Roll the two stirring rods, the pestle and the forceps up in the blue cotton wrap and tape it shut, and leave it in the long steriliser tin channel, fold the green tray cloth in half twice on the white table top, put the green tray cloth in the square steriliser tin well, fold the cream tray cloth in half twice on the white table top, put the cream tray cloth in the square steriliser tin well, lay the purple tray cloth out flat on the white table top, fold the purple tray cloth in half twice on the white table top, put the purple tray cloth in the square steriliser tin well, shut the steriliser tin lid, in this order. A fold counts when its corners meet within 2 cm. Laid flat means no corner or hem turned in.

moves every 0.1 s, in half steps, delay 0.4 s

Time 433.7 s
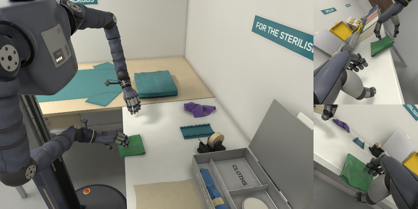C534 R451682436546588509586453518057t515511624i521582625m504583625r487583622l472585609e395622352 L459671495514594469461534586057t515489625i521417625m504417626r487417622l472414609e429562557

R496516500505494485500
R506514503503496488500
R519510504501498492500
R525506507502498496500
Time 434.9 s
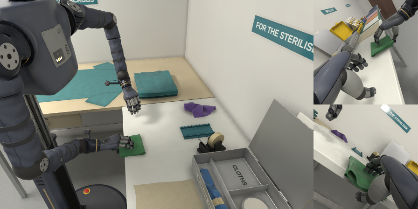C534 R458688439562576517574436520057t515511624i521582625m504583625r487583622l472585609e401623358 L459671495514594469461534586057t515489625i521417625m504417626r487417622l472414609e429562557

R494490499t500512500i500488500m500488500r500488500l500487500
R494490499t500512500i500488500m500488500r500488499l500488500
R494490499t500510500i500490500m500489500r500492499l500495500
R494488499t500507500i500496500m500495500r500494500l500495500
R496488498t500502500i500496500m500496500r500495500l500496500
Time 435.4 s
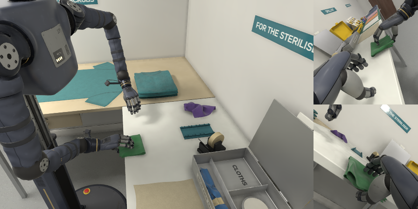C534 R458687439562577517574436520049t515515624i521578625m504579625r487579622l472580609e401623358 L459671495514594469461534586057t515489625i521417625m504417626r487417622l472414609e429562557

R496490498i500501500m500499500r500496500l500495500
R496490498t500503499i500498500m500498500r500494500l500494500e503500492
R496488498t501508498i500496499m500498499r500495500l500494500
R498490498t500502500i500499500m500499500r500501500l500501500
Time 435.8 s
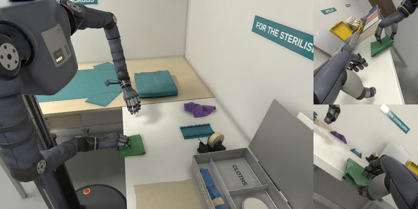C534 R456685438562577517574436520026t515526624i521567625m504567625r487568622l472570609e400623356 L459671495514594469461534586057t515489625i521417625m504417626r487417622l472414609e429562557

R498490498t500501500i500499500r500498500l500498500
R500490500t499497502i500501501m500501501r500504500l500504500
R506490501t500499500
R510492503t500499500r500503500
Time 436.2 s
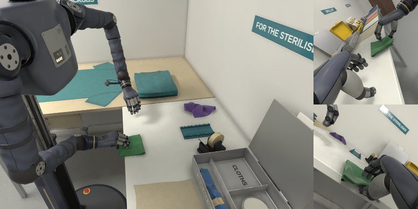C534 R456682438562577517574436520019t516530623i521564625m504565625r488562622l472564609e400623354 L459671495514594469461534586057t515489625i521417625m504417626r487417622l472414609e429562557

R508496501
hold
R502500500
hold
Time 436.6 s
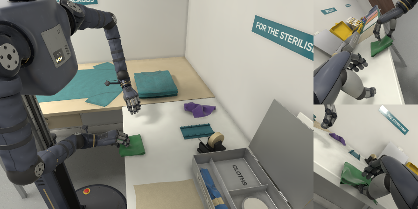C534 R456680438562577517574436520022t515529624i521565626m504565626r487565622l472567609e400623354 L459671495514594469461534586057t515489625i521417625m504417626r487417622l472414609e429562557

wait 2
Rt500504501i500494500m500494500r500495500l500495500
hold
Rt500505500i500494499m500494499r500495500l500495500
Rt500506500i500493500m500494500r500495500l500495500
Rt500506500m500495500r500495500l500495500
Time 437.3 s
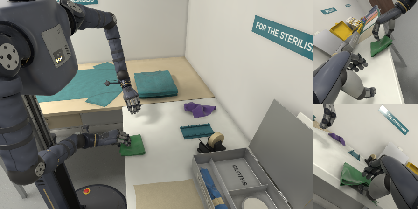C534 R457680438562576517574436520022t515528624i521565626m504565626r487566622l472568609e400623354 L459671495514594469461534586057t515489625i521417625m504417626r487417622l472414609e429562557

Rt500505500i500495500m500495500r500495500l500495500
Rt500506499i500493499m500494499r500495500l500495500
Rt500506500i500493499m500494500r500495500l500495500
Rt500507499i500493498r500494500l500495500
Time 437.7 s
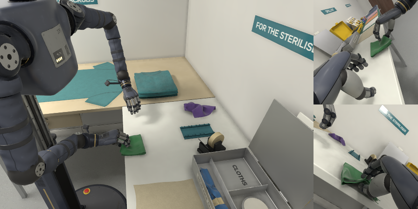C534 R457680438562576517574436520010t515533625i521558625m504558625r487560622l472562609e400623354 L459671495514594469461534586057t515489625i521417625m504417626r487417622l472414609e429562557

Rt500503499m500494499r500494500l500494500
Rt500510497i499494498m500497498r500495500
Rt501516495i499493497m500496497
Rt501518495m501496498
